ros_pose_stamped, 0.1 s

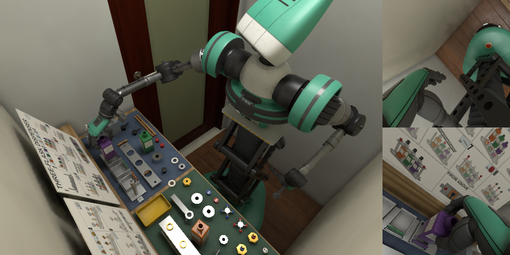R 552 -391 1015, 0 -1 -100, 100 -7 0, 45, tips 15 16 125, 24 75 125, 7 76 125, -10 42 56, -22 42 51. L 26 209 834, -37 -74 -56, 25 -66 71, 96, tips 15 12 123, 21 -106 124, 4 -106 125, -13 -107 122, -28 -104 102. Base. Camera 716 332 1846, -45 -47 -76, -72 70 0
right_pose: {position: {x: 0.5521, y: -0.3913, z: 1.0148}, orientation: {x: 0.730, y: 0.683, z: -0.003, w: 0.002}}
right_gripper: {position: 0.0446}
right_thumb: {thumb_x: 0.0147, thumb_y: 0.0159, thumb_z: 0.1245}
right_index: {index_x: 0.0238, index_y: 0.0752, index_z: 0.1254}
right_middle: {middle_x: 0.0066, middle_y: 0.0757, middle_z: 0.1249}
right_ring: {ring_x: -0.0100, ring_y: 0.0419, ring_z: 0.0562}
right_little: {little_x: -0.0219, little_y: 0.0420, little_z: 0.0511}
left_pose: {position: {x: 0.0258, y: 0.2090, z: 0.8336}, orientation: {x: 0.883, y: 0.036, z: -0.224, w: 0.411}}
left_gripper: {position: 0.0960}
left_thumb: {thumb_x: 0.0151, thumb_y: 0.0120, thumb_z: 0.1231}
left_index: {index_x: 0.0211, index_y: -0.1057, index_z: 0.1242}
left_middle: {middle_x: 0.0040, middle_y: -0.1062, middle_z: 0.1253}
left_ring: {ring_x: -0.0126, ring_y: -0.1069, ring_z: 0.1215}
left_little: {little_x: -0.0282, little_y: -0.1044, little_z: 0.1022}
base: {forward: 0.0000, left: 0.0000, turn_left: 0.000}

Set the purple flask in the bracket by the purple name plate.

right_pose: {position: {x: 0.5522, y: -0.3912, z: 1.0085}, orientation: {x: 0.733, y: 0.680, z: 0.001, w: 0.000}}
right_gripper: {position: 0.0296}
right_thumb: {thumb_x: 0.0177, thumb_y: 0.0389, thumb_z: 0.1205}
right_index: {index_x: 0.0226, index_y: 0.0631, index_z: 0.1233}
right_middle: {middle_x: 0.0063, middle_y: 0.0654, middle_z: 0.1221}
right_ring: {ring_x: -0.0100, ring_y: 0.0429, ring_z: 0.0552}
right_little: {little_x: -0.0215, little_y: 0.0420, little_z: 0.0509}
left_pose: {position: {x: 0.0258, y: 0.2091, z: 0.8336}, orientation: {x: 0.883, y: 0.037, z: -0.224, w: 0.411}}
base: {forward: -0.0001, left: 0.0001, turn_left: 0.000}
